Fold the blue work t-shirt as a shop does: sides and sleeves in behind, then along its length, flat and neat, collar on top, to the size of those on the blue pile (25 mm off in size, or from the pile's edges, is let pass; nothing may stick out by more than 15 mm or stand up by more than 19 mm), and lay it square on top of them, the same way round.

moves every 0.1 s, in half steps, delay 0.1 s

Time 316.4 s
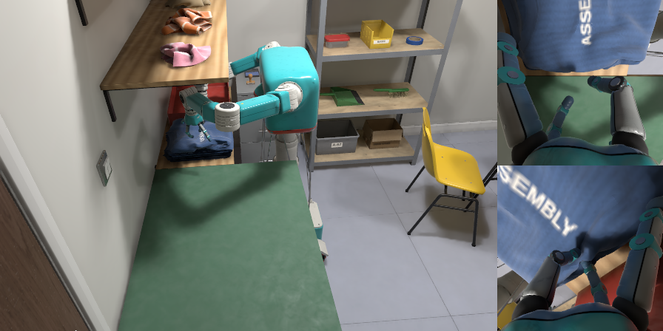C538 R425762691501597474495526597002t500493624i597500608m500508626r403500608e455727767 L424739622499599517567488574034t500524623i595500609m500476623r404500608e469682556

Rt500508496m500485493r501500501
Rt500519488i497500502m500468482r504500504
Rt500527479i495500505m500455466r505500504
Rt500529477i495500504m500452461r505500504
Ri495500504m500454461r505500504
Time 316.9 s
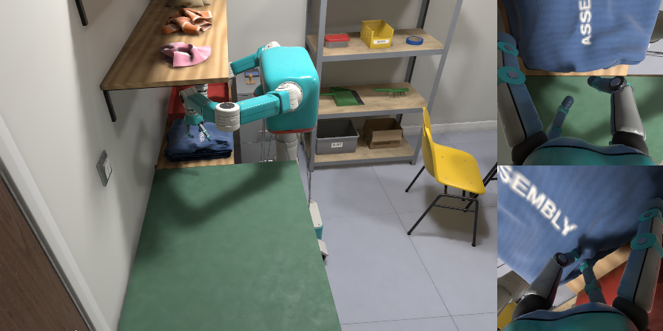C538 R425762691501597474495526597000t500493626i594500610m500506628r406500611e455727767 L424739622499599517567488574034t500524623i595500609m500476623r404500608e469682556

Ri495500504r505500504
Ri495500504r505500504
Ri494500504r506500504
Ri494500504
hold
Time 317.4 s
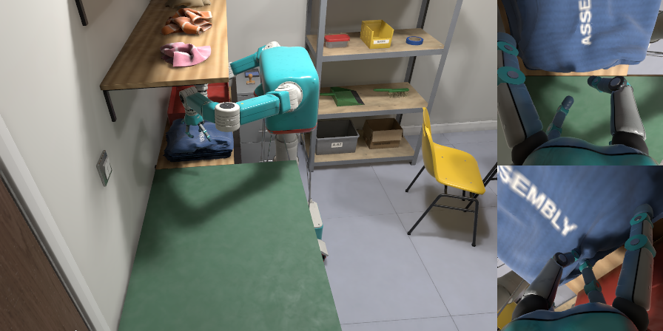C538 R425762691501597474495526597000t500494625i587500616m500506628r413500616e455727767 L424739622499599517567488574034t500524623i595500609m500476623r404500608e469682556

R502496502498500498500i495500503r504500502
R502492504496500498500r504500502
R502490508494500500500r504500502
R504490512490498500500i498500501r504500502
R501492516486500499500i498500501r504500502
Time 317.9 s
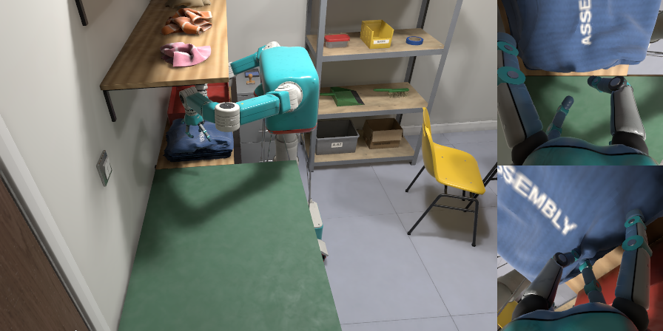C538 R425761691502596472495528596000t500494625i581500620m500506628r419500619e455727769 L424739622499599517567488574034t500524623i595500609m500476623r404500608e469682556

R499498518484500499500r504500502
R501500516482500499500i498500501
R501502514484500497500r503500501
R500502510490500500500
R500500506494500500500
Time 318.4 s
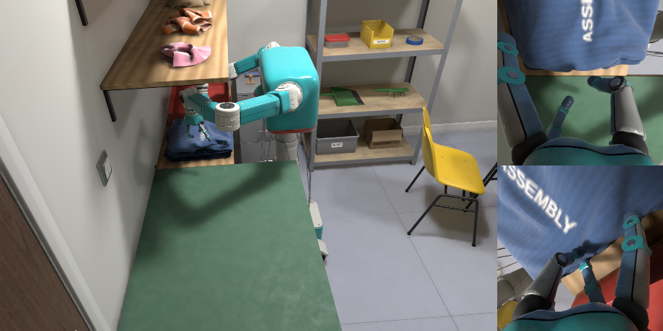C538 R425761695503591458495542591000t500494625i579500621m500506628r424500622e461731776 L424739622499599517567488574034t500524623i595500609m500476623r404500608e469682556

R500496502498500500500i499500500
R502496500
Ri499500500
Ri497500501
hold
